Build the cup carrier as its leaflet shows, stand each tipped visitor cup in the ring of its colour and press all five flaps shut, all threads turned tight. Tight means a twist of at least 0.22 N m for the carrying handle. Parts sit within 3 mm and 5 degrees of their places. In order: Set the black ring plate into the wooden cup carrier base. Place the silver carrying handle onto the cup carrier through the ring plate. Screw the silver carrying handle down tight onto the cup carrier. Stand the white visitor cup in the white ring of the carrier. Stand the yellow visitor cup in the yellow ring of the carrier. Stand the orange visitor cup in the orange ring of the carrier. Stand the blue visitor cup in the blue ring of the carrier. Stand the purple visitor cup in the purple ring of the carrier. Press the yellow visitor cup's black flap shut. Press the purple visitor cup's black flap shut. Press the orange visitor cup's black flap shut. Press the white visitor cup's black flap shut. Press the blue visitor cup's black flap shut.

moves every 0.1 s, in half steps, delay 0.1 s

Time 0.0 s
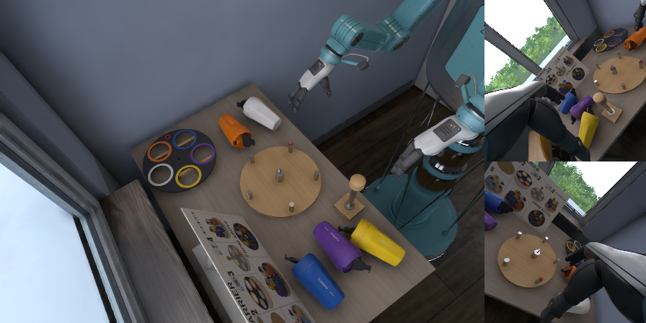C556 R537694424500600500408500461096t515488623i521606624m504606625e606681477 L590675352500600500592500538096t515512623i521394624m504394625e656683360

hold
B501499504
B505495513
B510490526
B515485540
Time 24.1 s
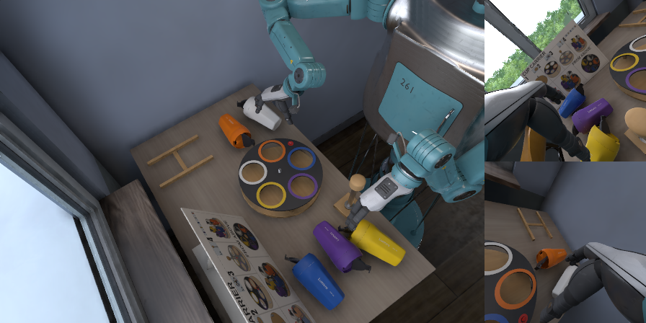C556 R509709424499600498413500549096t516490624i521602625m504603625e514649480 L561702334501600500585499552096t515510624i521398625m504396625e624709353

R541496451500468500500t500513500i500489500m500487500e486482455 L427508463500522500500t500494500i500505500m500505500e481476409
R546494447500466500500i500494500m500494500e485476445 L420508458500524503500t500494500i500505500m500505500e481466401
R547494445501464499500t500509500i500494500m500496500e489476441 L415508457500524503500t500494500i500504500m500505500e481458404
R548492447501462499500t499503500i500498500e492470438 L414506458500526503500t500495500i500504500m500505500e479448408
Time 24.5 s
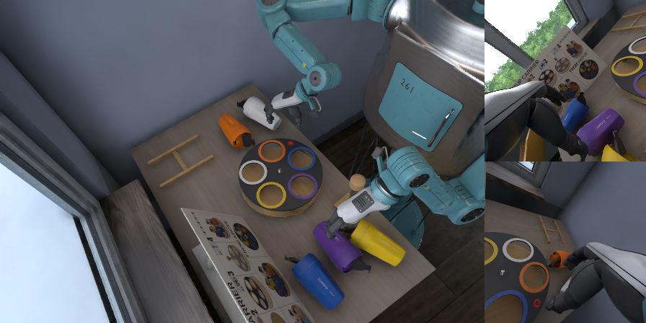C556 R518707413499600498404500528069t516505624i521589625m505590625e511645469 L546704326501600499592499539084t515503624i521404625m504403625e619702333

R548494447500464500500t500507500i500496500m500497500e495472438 L414506458503526503500t500494500i500505500m500505500e476442416
R548494447500464500500t501519499i500489500m500493500e498484441 L420508458503524503500t500494500m500505500e474442431
R548492447501464499500t500501500i500499500m500499500e500494443 L425508461500522503500t500494500i500504500m500505500e472448455
R550492445500464500500t500494500m500499500e502496445 L441504471500518503500t500495500i500505500m500505500
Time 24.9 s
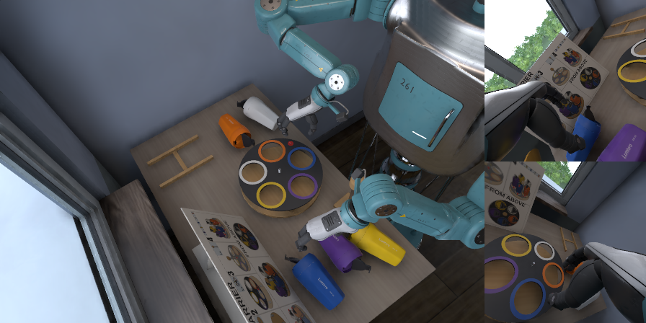C556 R528706402499600499400499501049t516518624i521580625m505585625e510641456 L528705317501600500598499522072t515496624i521409625m504409625e613690319

R550494445500464500500e503496446 L459502481500512503500t500495500m500505500
R548494447500462500500e507494448 L479502490500506503500t500495500i500505500m500505500
R547492445500462500500e510490448 Lt500495500i500505500m500505500
R548492444500464500500 Lt500495500i500505500m500505500
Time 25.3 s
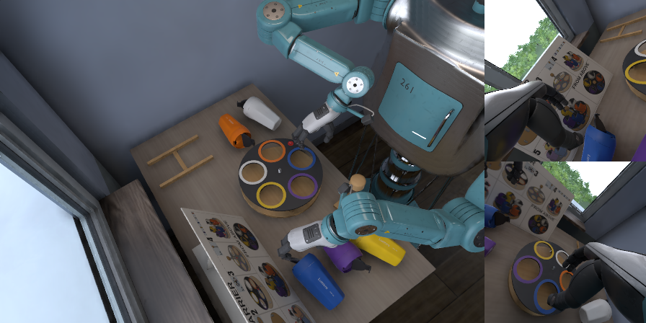C556 R539705390499600499404499473061t515509624i521585625m505585625e512640444 L521706313500600500599500514060t515490624i521415625m504415625e610687318

R548492444499464499500 Lt500496500i500505500m500505500
R548494447500464497500 Lt500496500i500505500m500505500
R548494447501464499500 Lt500496500i500505500m500505500
R547492445500464500500e516486456 Lt500496500i500505500m500505500
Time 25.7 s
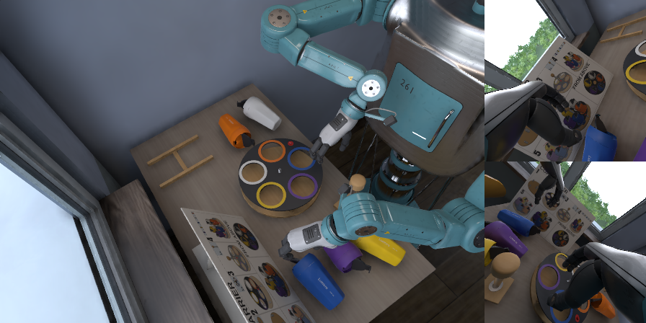C556 R549703379500600500414500449062t515509624i521585625m505585625e515639434 L521706313500600500599500514049t515485624i521422625m504421625e610687318

R547492445500464500500 Lt500496500i500505500m500505500
R547494448500464500500 Lt500496500i500505500m500505500
R543494452499466499500e513508473 Lt500496500i500505500m500505500
R533496462499474499500 Lt500496500i500505500m500505500
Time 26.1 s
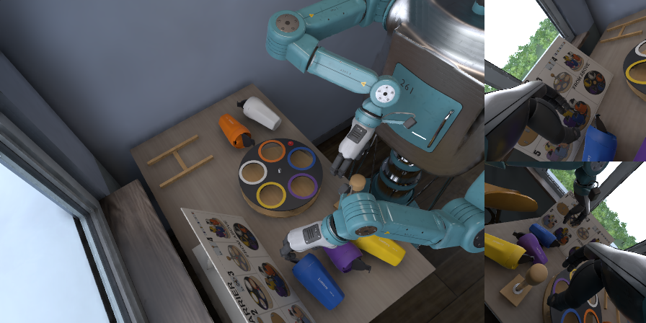C556 R559702367500600500431500428062t515509624i521585625m505585625e519638426 L521706313500600500599500514038t515480624i521428625m504428625e610687318

R524496473500482500500 Lt500496500i500505500m500505500
R514498486 Lt500496500i500505500m500505500
Lt500496500i500506500m500505500
R500500500499500499500 Lt500496500i500506500m500505500
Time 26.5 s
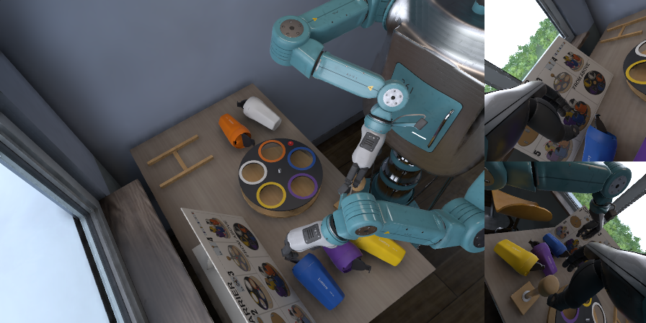C556 R564701362500600501439500421062t515509624i521585625m505585625e520638423 L521706313500600500599500514027t516476624i521434626m504434625e610687318

Lt500496500i500506500m500505500
Lt499496500i500506500m500505500
L500500500t499495500i500506500m500505500
Lt500495500i500506500m500505500
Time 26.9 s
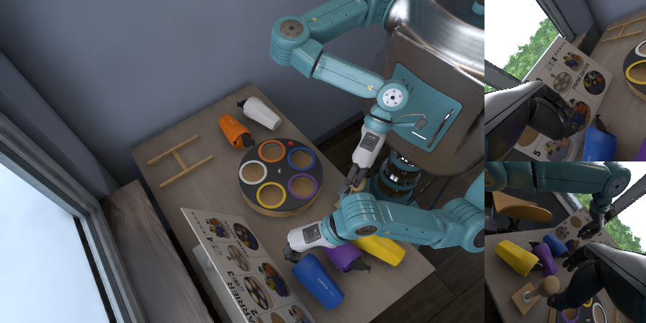C556 R564701362500600500439500421062t515509624i521585625m505585625e520638423 L521706313500600500599500514016t515471624i521442626m504440625e610687318

Lt500495500i500506500m500505500
Lt500495500i500506500m500505500
Lt500495500m500505500
R500506500 Lt500495500m500504500
